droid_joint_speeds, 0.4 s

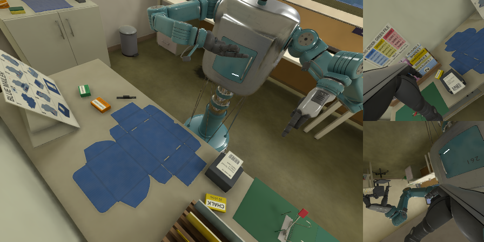R joints 85 29 -73 98 -21 54 -17, 393 88 459, 4 95 31, -86 20 -48, 72, tips 15 -12 123, 15 105 124, 6 44 75. L joints 46 70 -14 125 68 -93 38, 441 357 338, 0 0 -100, -100 0 0, 72, tips 15 12 123, 15 -105 124, 6 -43 74. Torso joints 334. Base. Camera 985 238 728, -56 -30 -77, -61 78 15

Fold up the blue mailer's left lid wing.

[-0.33, 0.17, 0.37, 0.21, 1.01, -1.24, 0.56, 0.25, 0.000, 0.000, 0.000, 0.000, 0.000, 0.000, 0.000, 0.000, 0.000, 0.00, 0.00, 0.00, 0.00, 0.00, 0.00, 0.00, 0.25, 0.000, 0.000, 0.000, 0.000, 0.000, 0.000, 0.000, 0.000, 0.000, 0.001, 0.000, 0.000, 0.000]
